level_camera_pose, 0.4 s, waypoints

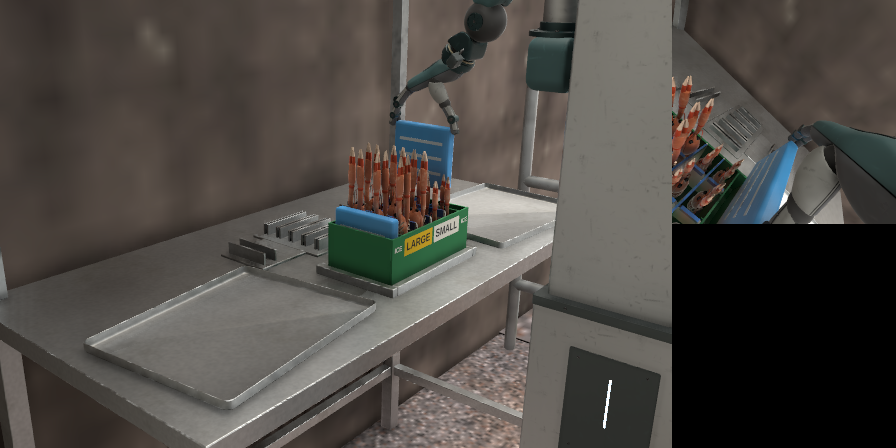R 174 276 1427, 0 100 2, -76 -1 65, 96, tips 15 -24 116, 21 117 117, 5 117 119. Base. Camera 522, 0 32 95, 100 0 0
R544569607500600502424499565096t500500500i500500500m500500500 B500500500

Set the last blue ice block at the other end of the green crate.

R549572600501600501424500565096t499514505i500485505m500492502
